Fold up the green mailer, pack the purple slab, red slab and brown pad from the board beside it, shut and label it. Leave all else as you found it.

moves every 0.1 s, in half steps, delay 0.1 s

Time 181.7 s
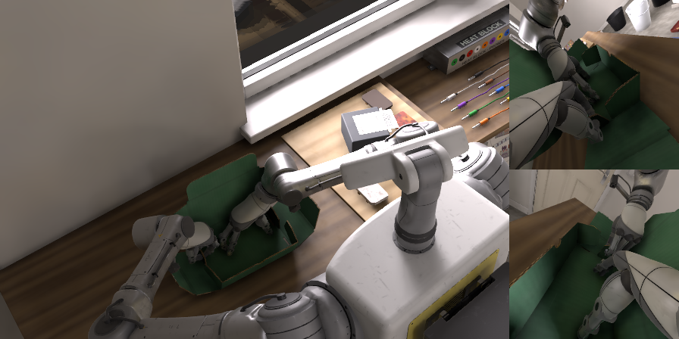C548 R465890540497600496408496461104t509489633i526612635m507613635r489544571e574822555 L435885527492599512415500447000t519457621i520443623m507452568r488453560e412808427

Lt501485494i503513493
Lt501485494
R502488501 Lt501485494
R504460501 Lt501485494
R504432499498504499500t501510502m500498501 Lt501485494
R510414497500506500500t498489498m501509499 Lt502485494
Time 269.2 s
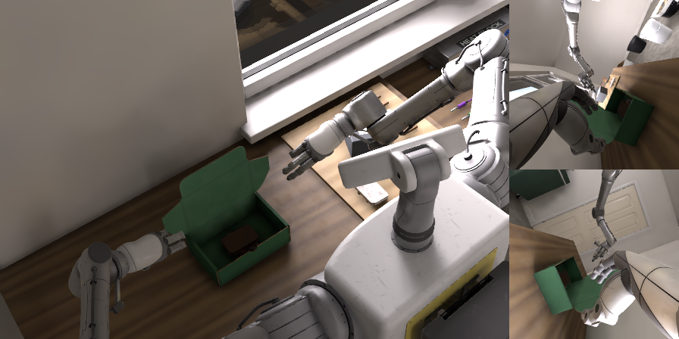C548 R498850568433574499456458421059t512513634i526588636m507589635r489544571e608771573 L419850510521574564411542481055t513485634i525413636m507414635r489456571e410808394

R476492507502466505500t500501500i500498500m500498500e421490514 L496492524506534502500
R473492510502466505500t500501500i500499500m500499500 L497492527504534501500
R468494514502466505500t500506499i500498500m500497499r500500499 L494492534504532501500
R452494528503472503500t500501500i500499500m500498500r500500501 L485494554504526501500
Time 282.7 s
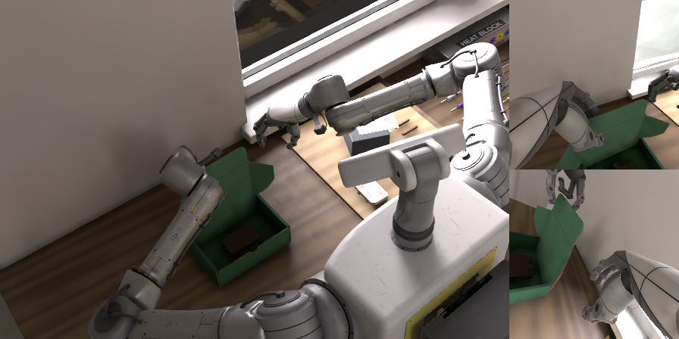C548 R486846586483598504404483521054t513516634i526586635m507586635r489544572e606781572 L442828548533591526558502418033t514475634i525425635m507427635r489456571e413806431

Lt501496500i500504500m500505500
Li500504500m500505500
Lt501497500i500504500m500505500
Lt501497500i500504500m500505500
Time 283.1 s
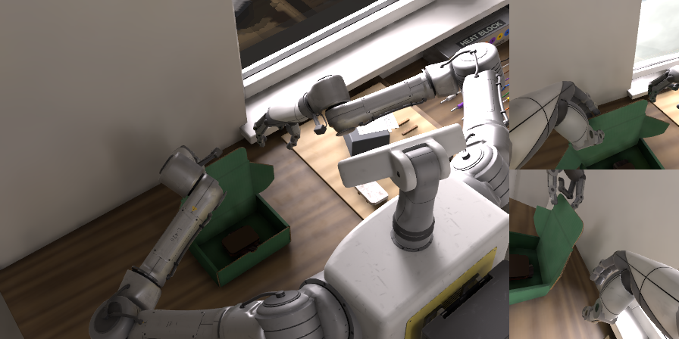C548 R486846586483598504404483521054t513516634i526586635m507586635r489544572e606781572 L442828548533591526558502418023t515471634i525430635m507433635r489456571e413806431

Lt501496500i500504500m500505500
Li500504500m500505500
Lt501496500i500504500m500505500
Li500505500m500505500
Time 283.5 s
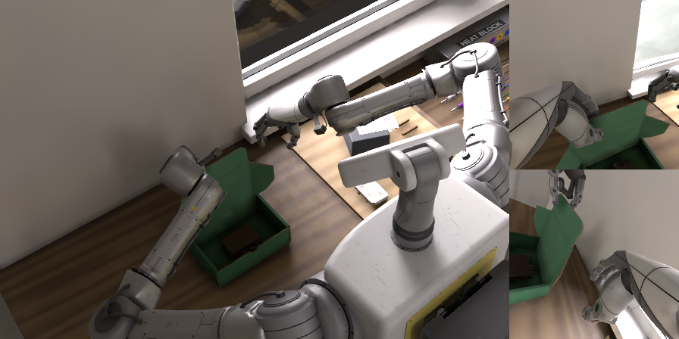C548 R486846586483598504404483521054t513516634i526586635m507586635r489544572e606781572 L442828548533591526558502418014t516467634i525435635m507439635r489456571e412806431

Lt501496500i500505500m500505500
Lt501497501i500505500
Lt501496501i500505500
Lt501496500i500505500
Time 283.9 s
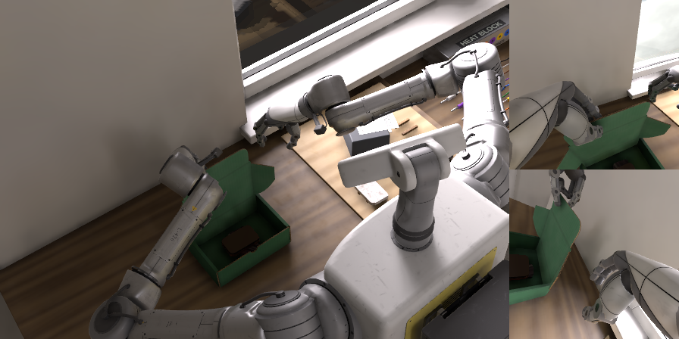C548 R486846586483598504404483521054t513516634i526586635m507586635r489544572e606781572 L442828548533591526558502418004t516463634i525441636m507444636r489456571e412806431

Lt501494500
Lt501491497i499503498m499505497
Lt502479492i498509496m499511494r500500497
Lt504468484i496515492m498517490
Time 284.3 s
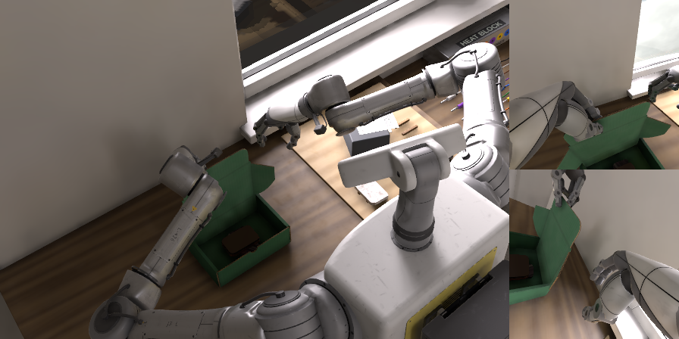C548 R486846586483598504404483521054t513516634i526586635m507586635r489544572e606781572 L442828548533591526558502418000t517460635i525444635m507444635r489456571e413807431

Lt504467484i496516493m498518490r500500497
Lt504468484i496516492r500500497
Lt503468484r500500497
L501496496t503468484r500500497
Lt503468484r500499497
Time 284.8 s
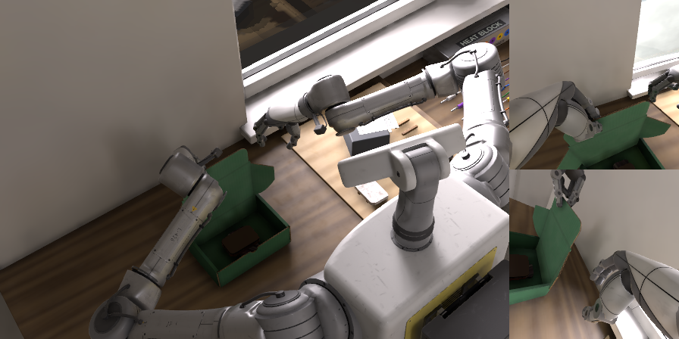C548 R486846586483598504404483521054t513516634i526586635m507586635r489544572e606781572 L442828548533591526558503418000t517458634i524445635m507445635r489456566e413807431

L501496496t503468484i497515493m498518489r500499497
Lt503468484r500499497
Lt503467484r500499497
Lt503467484i493513494m498517490
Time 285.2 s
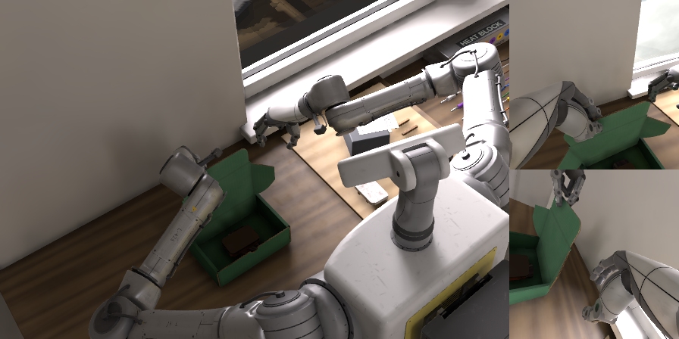C548 R486846586483598504404483521054t513516634i526586635m507586635r489544572e606781572 L442828548533591526558503418000t517459634i528446635m506446635r489455562e412806431

Lt503466484i493513494r500499499e493482502
Lt503467484e479456499
Lt503467484i497515493e473438499
Lt503467484e473432499
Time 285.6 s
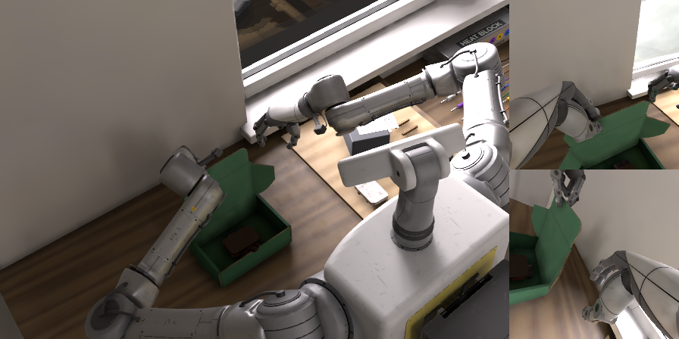C548 R486846586483598504404483521054t513516634i526586635m507586635r489544572e606781572 L442828548533591526558503418000t517459634i525445635m508446635r489454560e409799431

L503496492504498501500t503467484e482454496
L507496487513498507500t503467484i502515493e495496485
L510498482517500512500t503466484e503524480
L511500481519500513500t502467484
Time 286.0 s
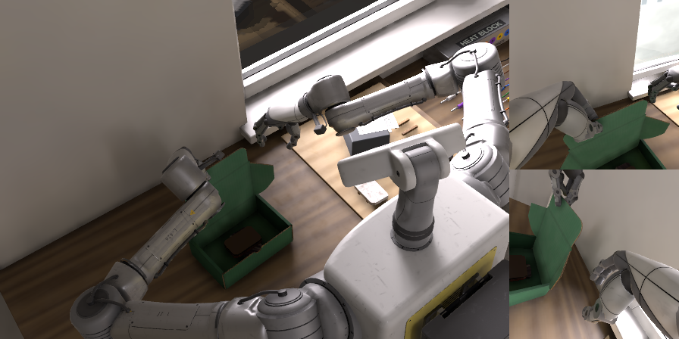C548 R486846586483598504404483521054t513516634i526586635m507586635r489544572e606781572 L443828547530590531558509419000t517459634i519446634m507447635r489454560e407796427

L513502481521500514500t502467484
L513504481524500517500t501467484i502516492
L513504481528500518500t501467484
L513506481528500518500t501467484
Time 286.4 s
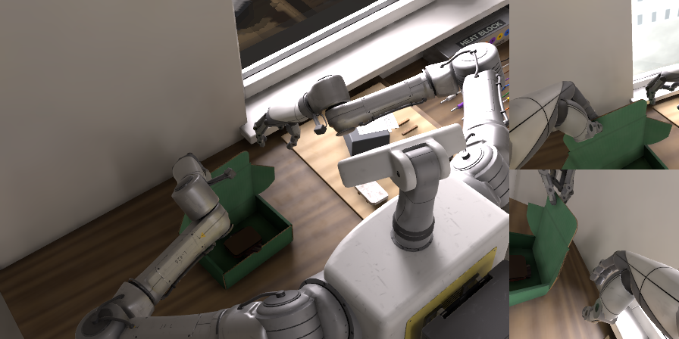C548 R486846586483598504404483521054t513516634i526586635m507586635r489544572e606781572 L445828544519587545556528422000t517458634i521445635m507447635r489454560e410806421

L513508481527500520500t500468484i499516492
L513510481525502519500t500468484m497517489e526554467
L512512483526502518500t500469485e528552468
L512514483524502517500t500469485
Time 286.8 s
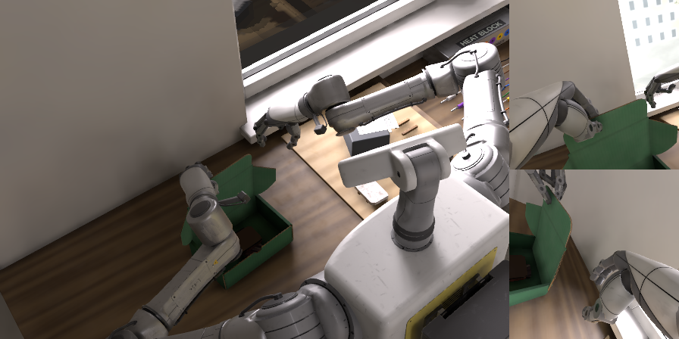C548 R486846586483598504404483521054t513516634i526586635m507586635r489544572e605781572 L447829541508579561550550429000t517457633i523443635m507446635r489454560e415817414

R499498497 L510518482523502519500t499470485
L510520484523502519500t499470486i498518492
L510524484524502521500t499471486
L510528482524502521500t498471486i498519491
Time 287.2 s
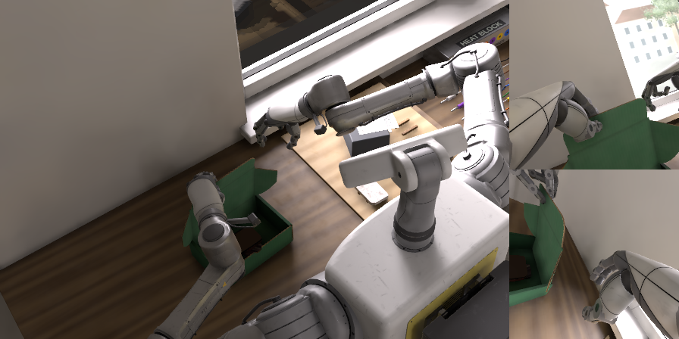C548 R486845586483598504404483521054t513516634i526586635m507586635r489544572e605781573 L449830538499567574541568439000t518456633i523442636m507446635r489454560e423829406

L508532484524504523500t498472487i498520491e554558460
L507536486525504526500t503470485i498520491m497517490e558554463
L505542485525502526500t503471485e556548467
L505548485525502526500t503471486e535528474
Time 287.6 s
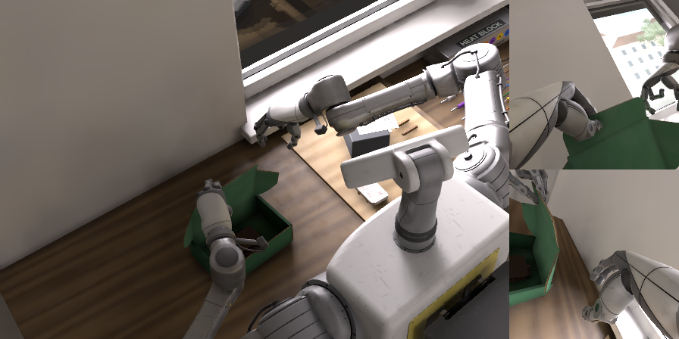C548 R487845586483598504404482521054t513516634i526586635m507586635r489544572e605781573 L452832535490551585526584452000t518454632i525440636m508444636r489454560e434839398

L504546489522502527500t503472486i494521491e501502492
L501538492519502524500t503471485i493519491
L500530494518502521500t504469484i493516493
L502528494518502521500t504468484
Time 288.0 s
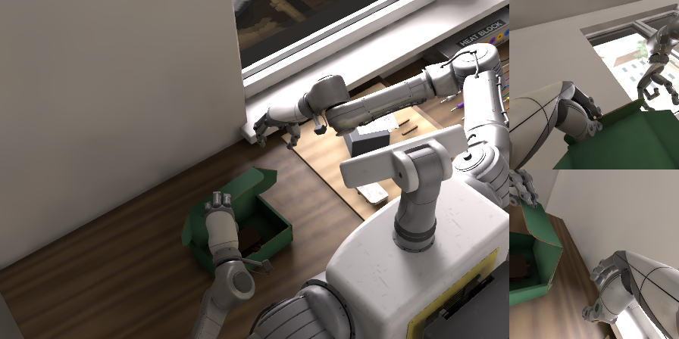C548 R486846586483598504404483521054t513516634i526586635m507586635r489544572e605781573 L453839533483534593510594468000t517457634i528443636m508444636r489454560e434839397

L502528494518502521500t504468483
L499528496516502521500t504468483
L499524497512500515500t504468483
L496516499504500508500t504468484
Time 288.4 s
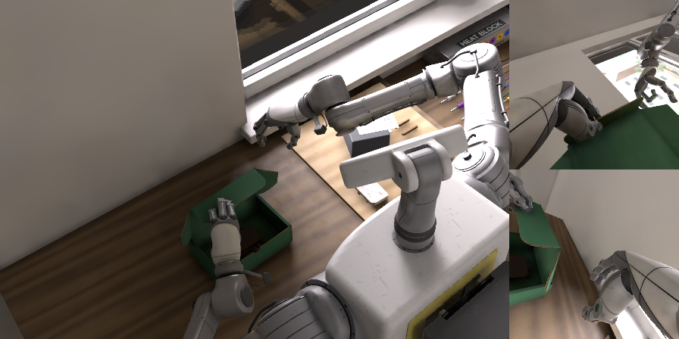C548 R486845586483598504404483521054t513516634i526586635m507586635r489544572e605781573 L454842532479517596495598482000t517457633i525442636m508443636r489454560e432838401

Lt504468483
L496508499t504467483
Lt504467483
Lt504467483i497516493
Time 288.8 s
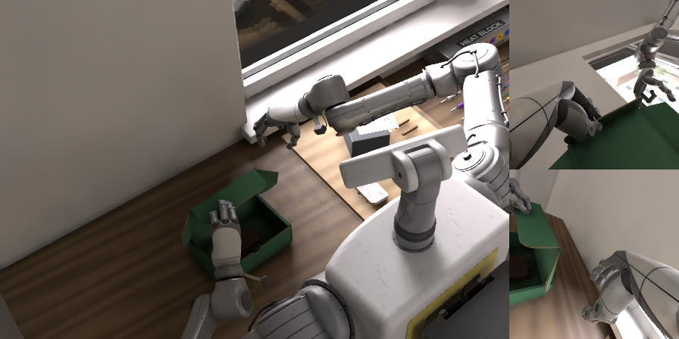C548 R486845586483598504404483521054t513516634i526586635m507586635r489544572e605781573 L454843532479514597492598484000t517457634i526442636m508443636r489454560e432838401

Lt504467483
L496506501t502483493i498508497m498511495
L496504501495500496500t500499500i499500500m500501500
L495502502493500495500t500501500i499499500m500499500
L496500501494500494500
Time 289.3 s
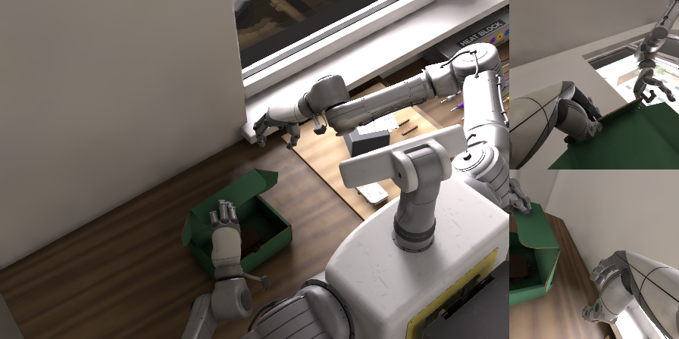C548 R486846586483598504404483521054t513516634i526586635m507586635r489544572e605781573 L454843532480517597494598482001t517458634i526440636m508441637r489454560e432838401

L497498501496500494500t500501499i499500499m500500499
L498498499495500496500i499500499m500500499
L502494482492500497500t499504500i499496499m500496499
L506486447489502496500t499508501i499493499m500491499r500502505
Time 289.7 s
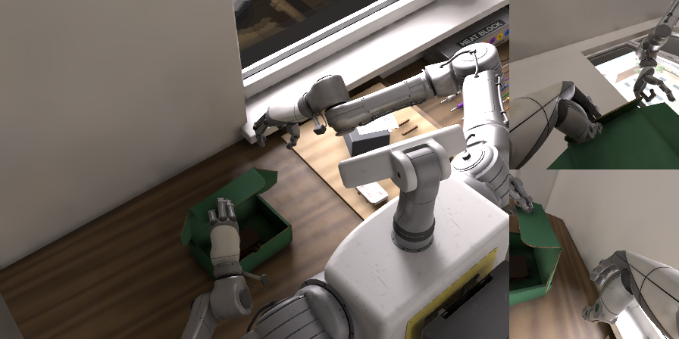C548 R486846586483598504404483521054t513516634i526586635m507586635r489544572e605781573 L454842531481521596497598478006t517460633i525437636m509437637r489454560e431837399

R501498496 L496484427482502496500t498511501i499490499m499488498r500501506
L475490427473504497500t498512500i500488498m498487498r500501506
L456496438469506498500t498512500i500487498m498491500r500501506
L448498448467508497500t498511500i501491500m499492500
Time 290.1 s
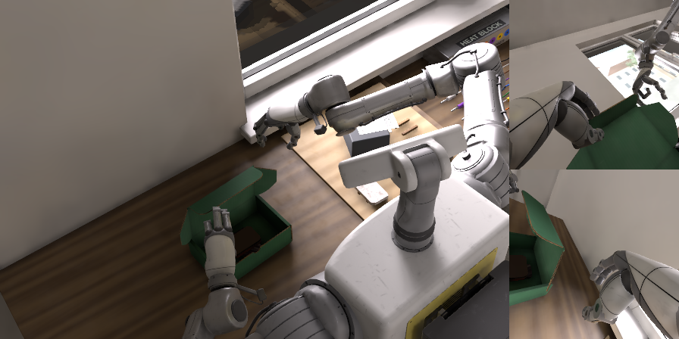C548 R486845586483598504404483521054t513516634i526586635m507586635r489544572e605781573 L450841517484538591498592461035t515474634i525422634m507423635r489456568e426829382

L447498452465506496500t498511500i501493501m500492501r500501503
L448498454465506496500t499509500i501495501m500493500
L451498459466506499500t499505500
L449498469466506499500t500501500
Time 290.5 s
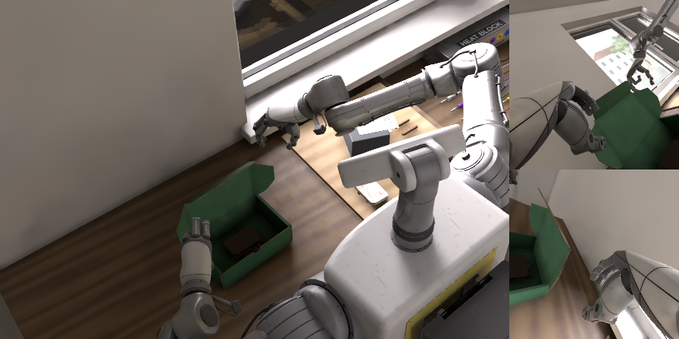C548 R486845586483598504404483521054t513516634i526586635m507586635r489544572e605781573 L439842507489560579497580440054t513485634i526414635m507414635r489457571e418813372

L450500485465506496500
L451500502465506496500
L451500519467508497500
L448500535466506499500
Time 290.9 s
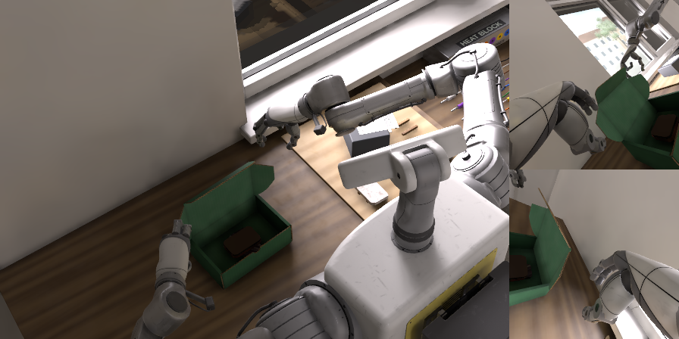C548 R486845586483598504404483521054t513516634i526586635m507586635r489544572e605781573 L428843506495578563496562422054t513484634i526414635m507414635r489457571e410798374

L448500545465506498500
L447500549465506498500
L449500550465506496500
L449498550465506498500
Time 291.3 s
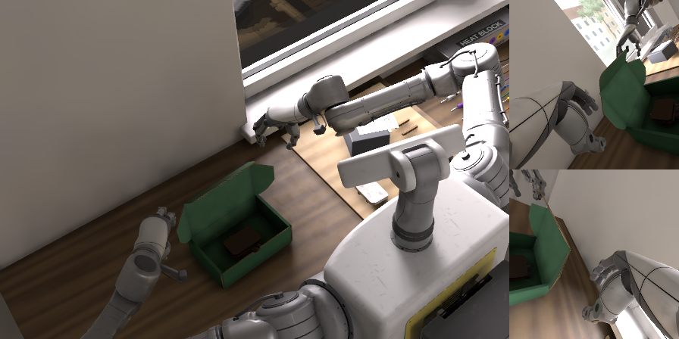C548 R486846586483599504404483521054t513516634i526586635m507586635r489544572e605781573 L417845516500591541492541409054t513484634i526414635m507414635r489457571e401777393

L448498552465506498500
L448498552465506498500
L458498540473504499500
L480494521
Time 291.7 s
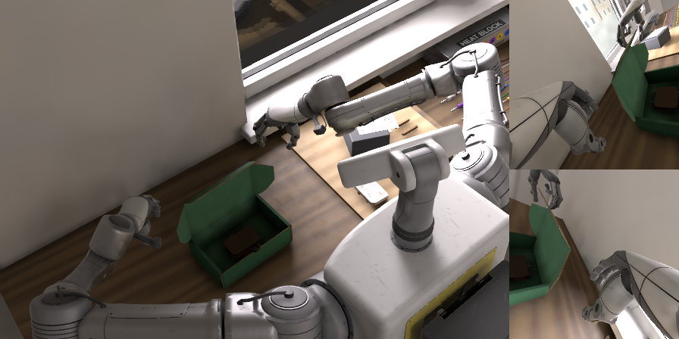C548 R486846586483599504404483521054t513516634i526586635m507586635r489544572e605781572 L407846525503598519489519402054t513484634i526414635m507414635r489457571e399760415

hold
hold
L501498496499500502500
hold
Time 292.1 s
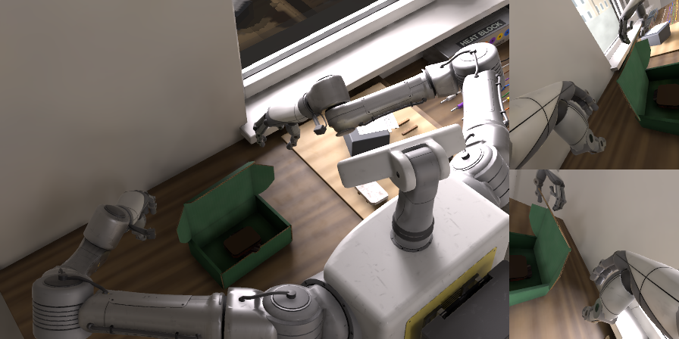C548 R486845586483598504404483521054t513516634i526586635m507586635r489544572e606781572 L406845525502598517489517402054t513484634i526414635m507414635r489457571e399759416

hold
hold
hold
L503498497
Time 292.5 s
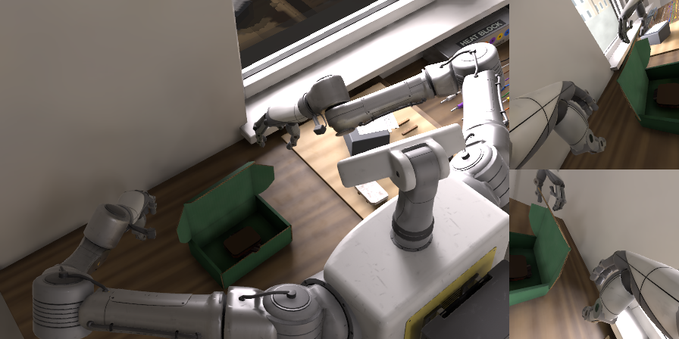C548 R486846586483598504404483521054t513516634i526586635m507586635r489544572e606781572 L406845526502599517489517402054t513484634i526414635m507414635r489457571e399758417

hold
hold
hold
R496498501500496500500 L504500495500496500500
R490498503500492500500 L504500489500490500500
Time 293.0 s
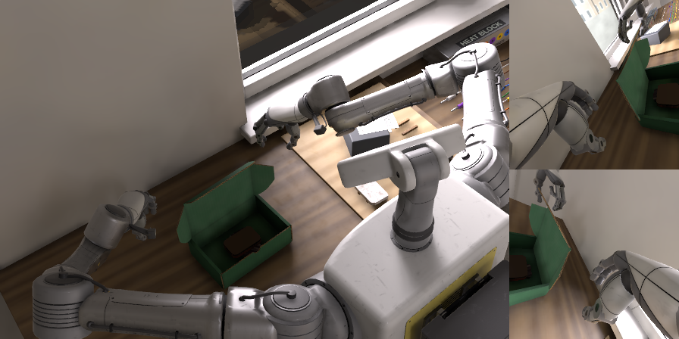C548 R486846586483598504404483521054t513516634i526586635m507586635r489544572e605780573 L406846525502599517489517402054t513484634i526414635m507414635r489457571e400758417

R488498504500488500500 L503498486502488501500
R484500498500490500500 L507500492502490501500
R467504478500494500500 L531506513500494500500
R449512452 L557514537
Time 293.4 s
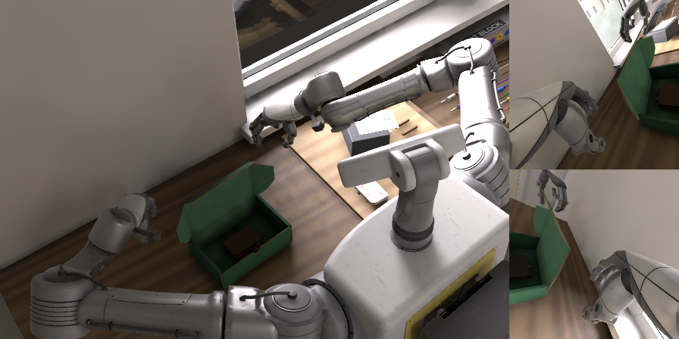C548 R483846586483599503403483514054t513516634i526586635m507586635r489544572e600779574 L407846524501598518496518402054t513484634i526414635m507414635r489457571e400755418

R438516440 L571516551
R443516438 L573516547e521484586
R470512434500504500500 L572510519500496500500e520474569
R499506432500508500500 L569504490502492501500
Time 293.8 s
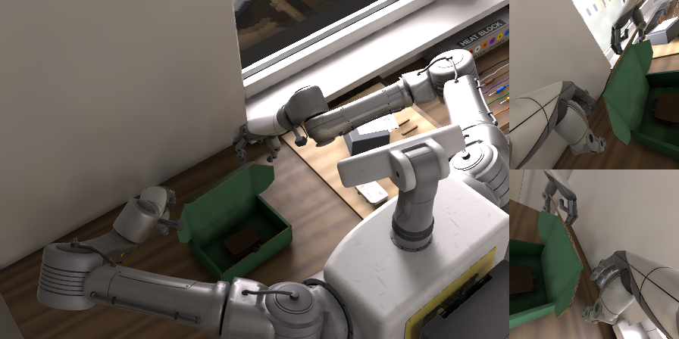C548 R471849574484599502402483514054t513516634i526586635m507586635r489544572e591789572 L421850534501598518497518402054t513484634i526414635m507414635r489457571e404751434

R507504437502516501500 L562502481500486500500
R500502445501518503500 L553502489500482500500
R496510446500504506500 L553510493504494501500e507514524
R496516439502488511500 L558518491510512501500e491552495
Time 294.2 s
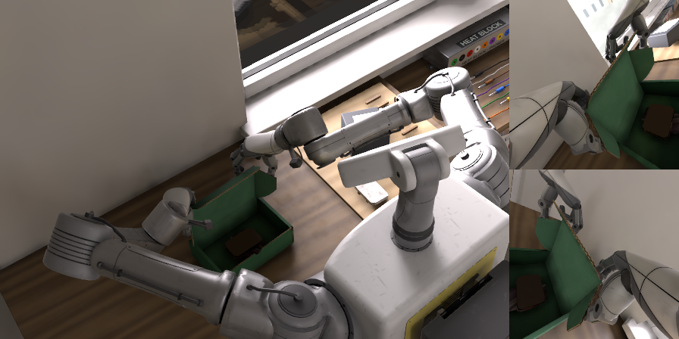C548 R471850562483598505404482524056t513514634i526586635m507586635r489544572e591799569 L433851531499598518507518402056t513486634i526414635m507414635r489457571e406746441

R509522444504482518500 L552522478519520500500e478574465
R521526452503480522500t501503500 L540524470523520500500e475590445
R527528461501478522500t501504500 L533526467522522497500t501497500
R528530469502474518500t501505500 L526528467518526496500t501496500
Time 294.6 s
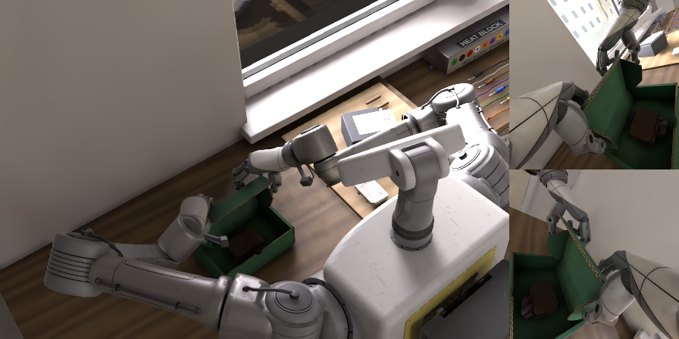C548 R473855552470595503405470511057t512513634i526586635m507586635r489544572e600808564 L443855527502595531494531405057t512487634i525412635m507414635r489457571e402763430

R524530479502470511500 L516528472511530498500
R521532484501470504500t501505500 L514530477504532499500t501493500i500503501m500502500r500500499
R518526485498474493500t500504500m500499500 L509530475493526502500t501488499i500505500m500505499r500500497
R522524480500482481500t500507499i500496500m500497499r500500498 L512528472481516506500t501486499i500506500m500506499
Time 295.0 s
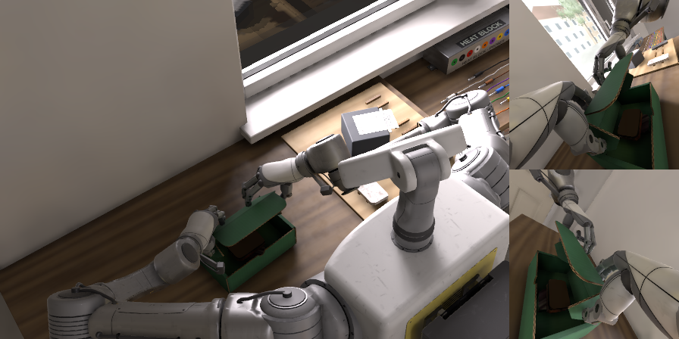C548 R477861547463593497407463491057t513514634i525588635m507586635r489544572e603804566 L447861522510593536475538411056t513485634i525412636m507415635r489457570e401782415

R522520480503490473500t501511499i500494500m500495499r500500497 L517522476476510508500t500491499m500503499r500500497
R520522486504494472500t500509499i500495500r500500497 L513522481473508510500t499497500i500506500m500500501r500500497
R515518493504496478500t500507500r500500497 L505518485478504509500t500497500i500504500m500498501r500500497
R510508497t500504500i500495500m500499500r500500497 L500510489i500505500m500500501r500499497
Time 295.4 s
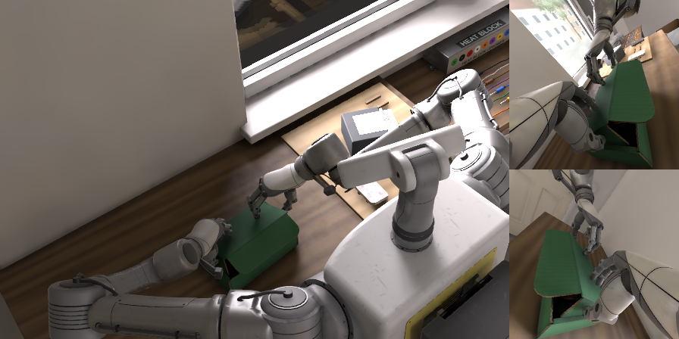C548 R482866544480598497403480484048t514520634i526586636m507581635r489544569e597794571 L449866517508598520467521408047t514480634i525414636m507419635r489457566e401768428

R504486508501500498500t500502500m500499500r500500497 L491488497497500501500t499501500i500502500m500497500
R496460522499500504500t499497500i500500499m500504501r500501498 L479462505503500499500t499505500r500500506
R486442533498502506500t499493500i500504500m500505501r500500505 L466444518505498498500t499506500i500498500m500496500
R476440543499506504500 L460440528503494499500r500501506
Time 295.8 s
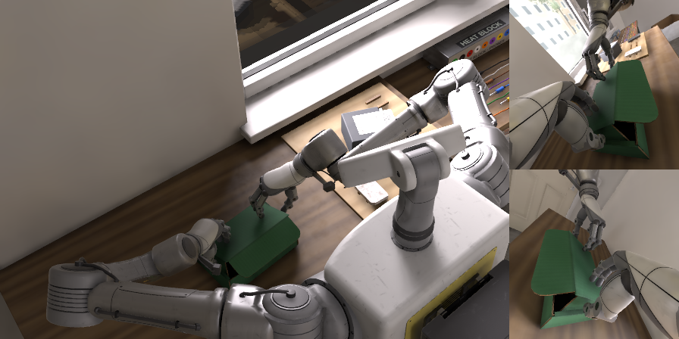C548 R482862548481598497403481484046t514521634i526583635m507583635r489544565e597788572 L446862518507598519467520408049t513481634i525415636m507416635r489456568e400767423

R464456555498502499500m500502500e458434517 L468428525500492500500r500500502
R451476572496496499500e421408519 L487408512
R445500559494486498500 L511416506494492500500
R446522532491480497500 L529444508487484500500
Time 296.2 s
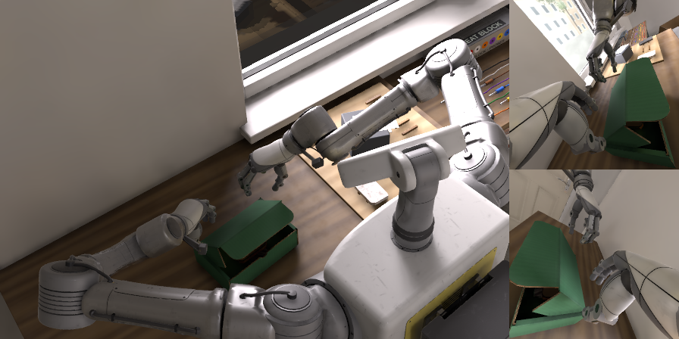C548 R473855560481598494403480483054t513516634i526586636m507586635r489544571e583770576 L441846522507598519471520407054t513484634i525414636m507414635r489457571e401750425

R447534517489476496500 L537466515483478500500e559370610
R446540521489474496500e300428447 L542480519480474502500
R440542521489470496500e331508438 L546490520478472503500
R444550508486466493500e372580442 L548496521478472503500e594426612
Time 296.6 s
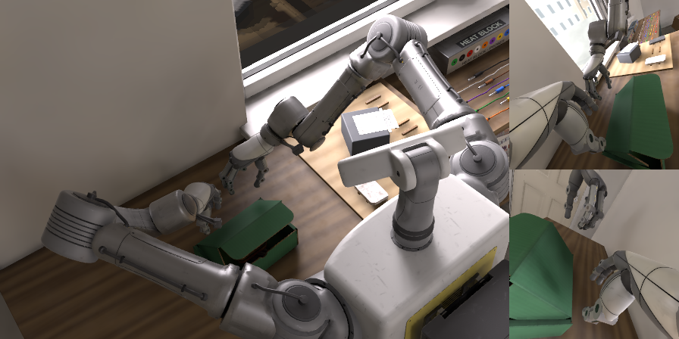C548 R461863565485597482408480468054t513515634i526586636m507586635r489544571e546757567 L448840525505600508487508401054t513484634i525414636m507414635r489457571e417725449

R449552505486468493500e402622442 L550498522480472503500e578456585
R463538502491478495500e438610453 L548500521480472503500e572470572
R482514496496490499500 L550498520478472503500e580470573
L554498521476470502500e594470576
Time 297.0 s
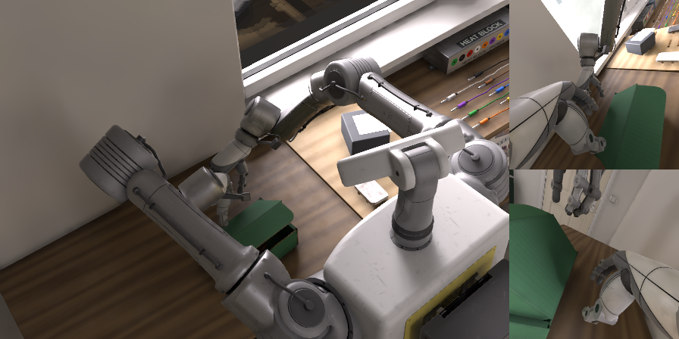C548 R451871565494596472415480451054t513515634i526586636m507586635r489544571e532774559 L457840529504600493507493401054t513484634i525414636m507414635r489457571e433715465

L556498522478470503500e606472573
L543500517484478503500e583480553
Le543494528
L504500499
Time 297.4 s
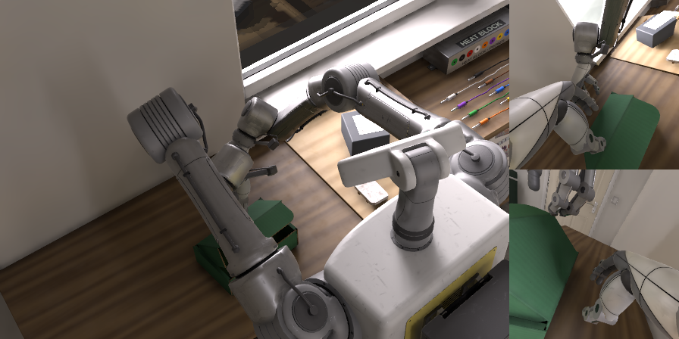C548 R452871565493596472415480451054t513515634i526586636m507586635r489544571e532774559 L467840533505598480525479406054t513484634i525414636m507414635r489457571e450711475

hold
hold
hold
L503498499500500500500
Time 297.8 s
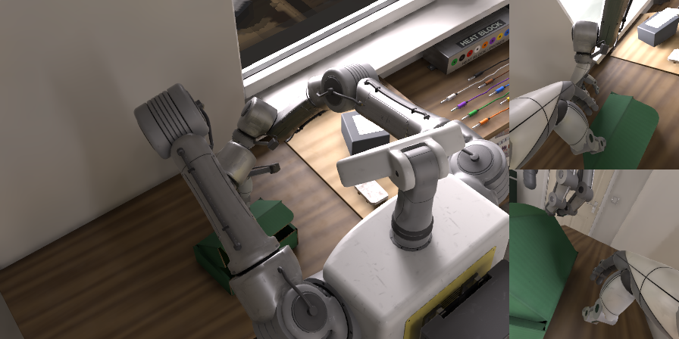C548 R451871565494596472415480452054t513515634i526586636m507586635r489544571e532774559 L466840533505598480525479405054t513484634i525414636m507414635r489457571e450710475

R505496498
hold
hold
R501498496 L505500493
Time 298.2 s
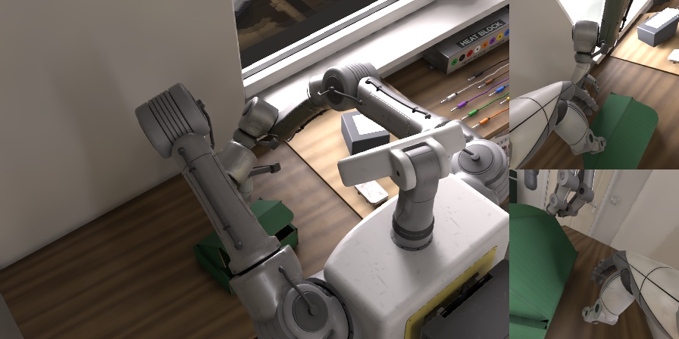C548 R452871565493596472415480452054t513515634i526586636m507586635r489544571e532774559 L466840533505598480525479406054t513484634i525414636m507414635r489457571e450710475

R502508484500498500500e501520498 L516508478508498501500e463526491
R501520468e504528499 L530516464518498504500e432550482
R499526460500498500500e509532499 L535520455521498505500e424566482
R498526459e509534499 L534520457520498505500e433572487
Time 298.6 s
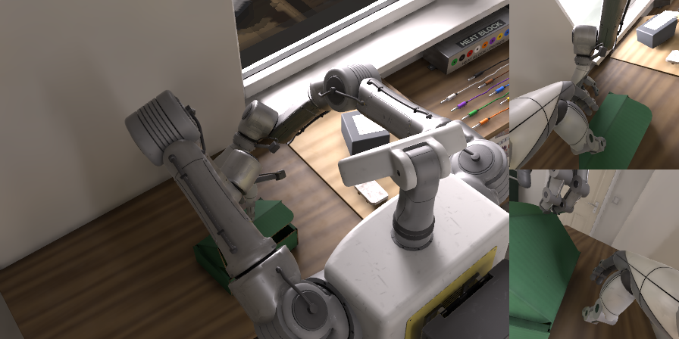C548 R452874562494596472415480451054t513515634i526586636m507586635r489544571e534777559 L470842528503599487527487404054t513484634i525414636m507414635r489457571e439718472

R499526460500498500500e507536498 L525526473512498502500e447574494
R503524463e508536496 L510532489506498502500e457572495
R508514471499498502500e510524501 L506534494506500502500e458576494
R512504477e514512507 L505530493512500502500e454582486
